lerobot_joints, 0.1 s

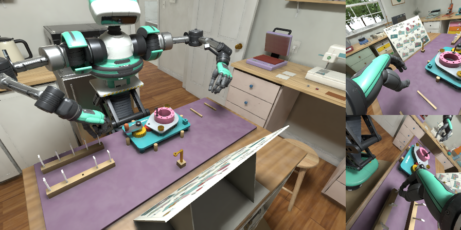R joints 96 76 -89 102 123 -76 -70, 422 -275 88, 0 -1 -100, -4 100 -1, 0, tips 15 39 124, 17 54 126, 7 43 72, -10 40 64, -21 39 58. L joints 116 78 -107 102 126 -44 -10, 519 253 177, 1 -47 -88, -88 41 -23, 31, tips 15 -24 124, 23 -69 125, 6 -70 125, -10 -40 66, -22 -39 60. Torso joints 228. Base. Camera 1005 -380 558, -64 52 -57, 61 79 4
{"right_j1.pos": 95.8, "right_j2.pos": 75.7, "right_j3.pos": -88.7, "right_j4.pos": 102.3, "right_j5.pos": 123.3, "right_j6.pos": -75.7, "right_j7.pos": -70.2, "right_grip.pos": 0, "right_thumb_x.pos": 15.0, "right_thumb_y.pos": 38.9, "right_thumb_z.pos": 124.4, "right_index_x.pos": 16.8, "right_index_y.pos": 53.6, "right_index_z.pos": 125.9, "right_middle_x.pos": 6.6, "right_middle_y.pos": 43.2, "right_middle_z.pos": 71.6, "right_ring_x.pos": -10.1, "right_ring_y.pos": 40.3, "right_ring_z.pos": 63.9, "right_little_x.pos": -21.3, "right_little_y.pos": 39.0, "right_little_z.pos": 57.9, "left_j1.pos": 116.5, "left_j2.pos": 78.1, "left_j3.pos": -106.5, "left_j4.pos": 101.7, "left_j5.pos": 126.1, "left_j6.pos": -43.5, "left_j7.pos": -9.8, "left_grip.pos": 32, "left_thumb_x.pos": 15.1, "left_thumb_y.pos": -24.0, "left_thumb_z.pos": 124.3, "left_index_x.pos": 23.4, "left_index_y.pos": -69.5, "left_index_z.pos": 125.1, "left_middle_x.pos": 6.0, "left_middle_y.pos": -69.7, "left_middle_z.pos": 125.1, "left_ring_x.pos": -10.2, "left_ring_y.pos": -40.0, "left_ring_z.pos": 65.9, "left_little_x.pos": -21.6, "left_little_y.pos": -38.6, "left_little_z.pos": 59.6, "t1.pos": 227.6, "forward.pos": 0.0, "left.pos": 0.0, "turn_left.pos": 0.0}

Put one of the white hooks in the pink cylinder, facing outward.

{"right_j1.pos": 95.7, "right_j2.pos": 75.7, "right_j3.pos": -88.7, "right_j4.pos": 102.3, "right_j5.pos": 123.3, "right_j6.pos": -75.7, "right_j7.pos": -70.2, "right_grip.pos": 0, "right_thumb_x.pos": 15.9, "right_thumb_y.pos": 47.8, "right_thumb_z.pos": 121.6, "right_index_x.pos": 17.7, "right_index_y.pos": 44.8, "right_index_z.pos": 122.9, "right_middle_x.pos": 6.6, "right_middle_y.pos": 43.2, "right_middle_z.pos": 68.6, "right_ring_x.pos": -10.1, "right_ring_y.pos": 40.3, "right_ring_z.pos": 60.9, "right_little_x.pos": -20.1, "right_little_y.pos": 39.0, "right_little_z.pos": 56.1, "left_j1.pos": 116.5, "left_j2.pos": 78.1, "left_j3.pos": -106.5, "left_j4.pos": 101.7, "left_j5.pos": 126.1, "left_j6.pos": -43.5, "left_j7.pos": -9.8, "left_grip.pos": 32, "left_thumb_x.pos": 15.3, "left_thumb_y.pos": -24.1, "left_thumb_z.pos": 124.3, "left_index_x.pos": 23.4, "left_index_y.pos": -69.4, "left_index_z.pos": 125.1, "left_middle_x.pos": 6.2, "left_middle_y.pos": -70.3, "left_middle_z.pos": 125.1, "left_ring_x.pos": -10.3, "left_ring_y.pos": -39.9, "left_ring_z.pos": 65.9, "left_little_x.pos": -21.3, "left_little_y.pos": -38.6, "left_little_z.pos": 59.7, "t1.pos": 227.6, "forward.pos": 0.0, "left.pos": 0.0, "turn_left.pos": 0.0}
